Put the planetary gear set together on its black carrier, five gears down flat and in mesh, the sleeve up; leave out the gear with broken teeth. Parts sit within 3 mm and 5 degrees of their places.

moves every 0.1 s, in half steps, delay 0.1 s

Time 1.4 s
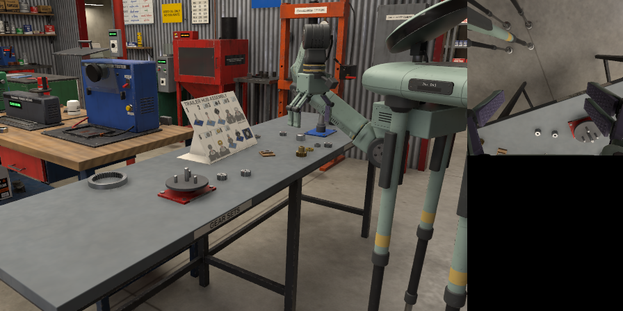C518 R554568532500600500415500448120e565550610

hold
B503499505
B511498517
B523497533
B533496548
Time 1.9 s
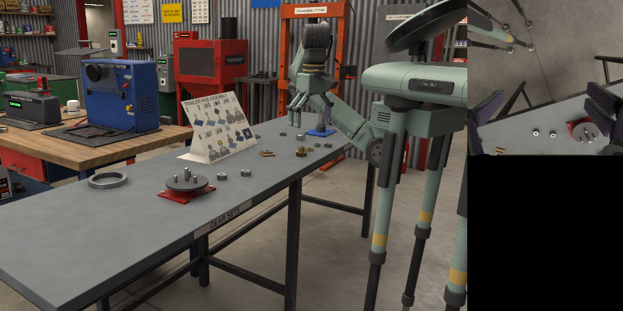C518 R553568531500600500417500445120e562550610

B541495560
B545495566
B545495567
B543495565
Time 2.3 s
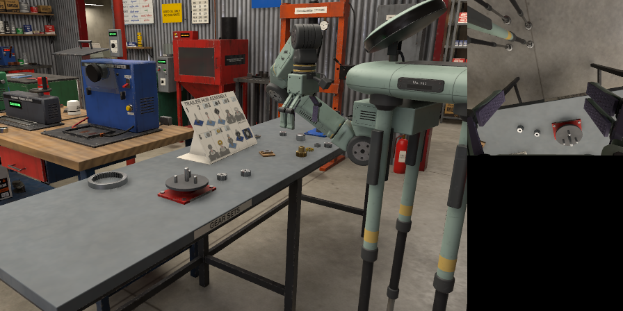C518 R545568527500600500429500429120e536550606

B538496556
B530496543
B518497527
B507499512
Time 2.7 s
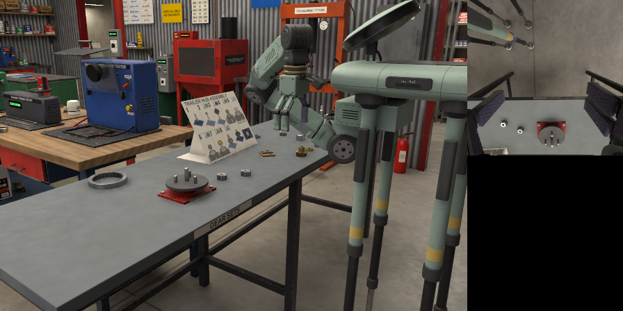C518 R539568524500600500439500420120e521550601

hold
hold
hold
hold
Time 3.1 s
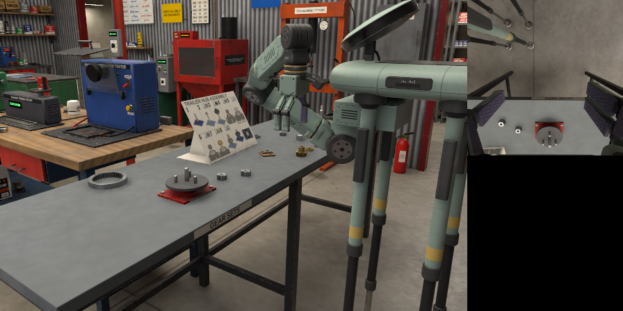C518 R540568523500600500440500420120e521550600

hold
R495506514500500500460
R488514533500502500460
R476528562500504500460
R469536582500504500460e501536588
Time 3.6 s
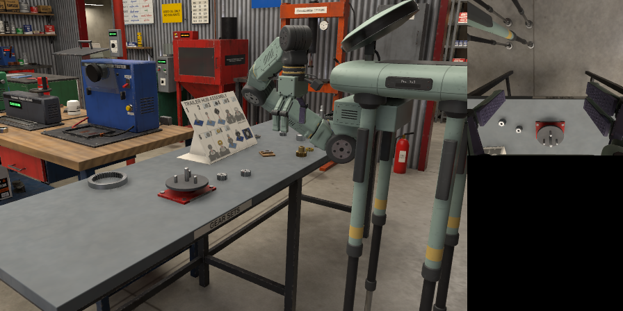C518 R539569527500600500439500420117e520552604

R464542596500506500460e512538605
R464542598500506500460e520538605
R464544598502506500460e528540603
R464544596502506498462e546530605
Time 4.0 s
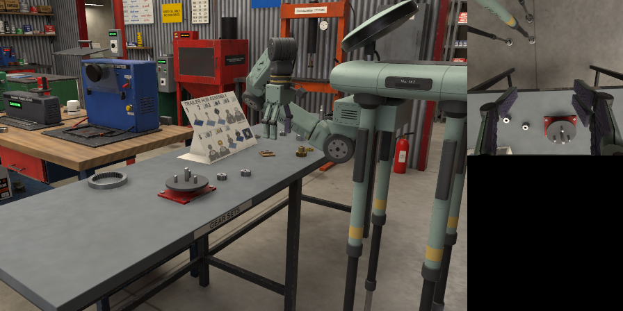C518 R531578545500600499436499423084e522560624

R464542596e570512608
R464542598502504500500e590498605
R466542598502506502500e602492596
R468542602500506502500e603500586
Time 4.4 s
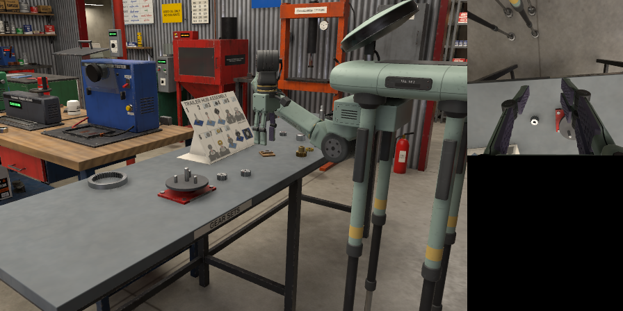C518 R524587566500600500434500425048e535564647

R474540602500506500500e596508573
R480540603500506500500e588522563
R488538607502506500500e595518557
R496534606502506500500e605508548
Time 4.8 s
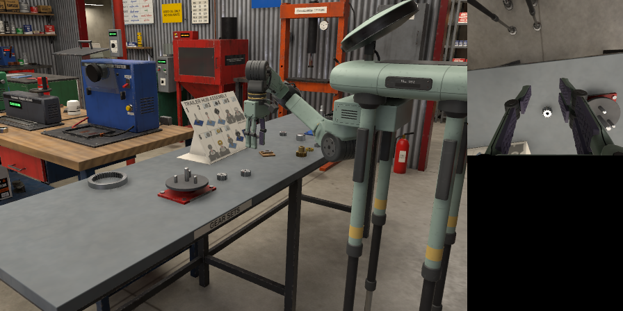C518 R518597591500600499430500428047e561568667

R502532608502508500500e607508540
R510532608500508502500e608512532
R520530605500506502500e608514524
R528526607502506500500e611506514
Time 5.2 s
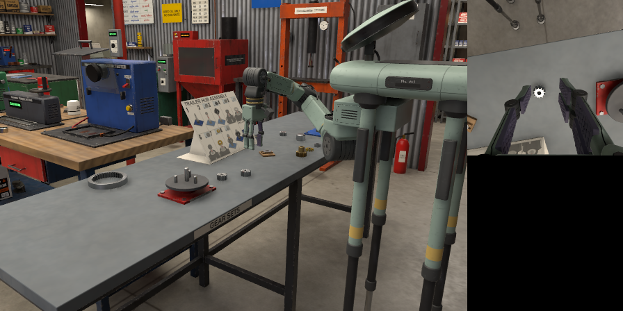C518 R518604611500600499427500432047e579569673

R536522606502508500500e611506506
R544518602502508500500e612502497
R552516601502508500500e612502489
R558512595502506500500e609496480
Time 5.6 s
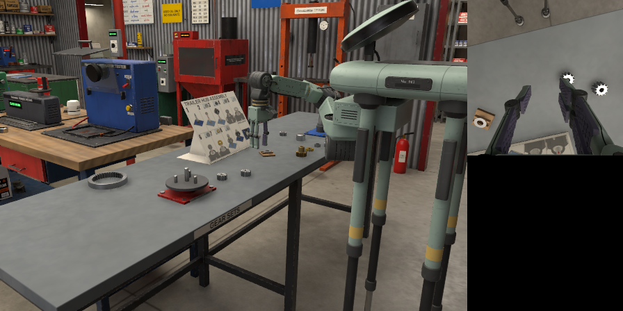C518 R527609636500600500423500436047e609572674

R565510592500506500500e609496472
R569506590500506500500e598504470
R573504586502506500500e594498462
R577504582502506498500e586502461
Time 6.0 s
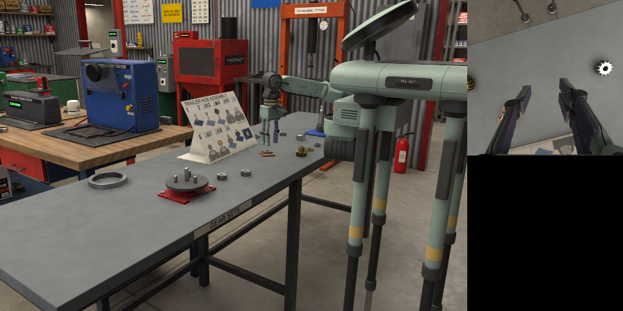C518 R539611653499600499421499439047e626572669

R581500577502506498500e579494453
R583500579500506500500e575492450
R581498577502506500500e564500456
R583500579502506500500e554510463
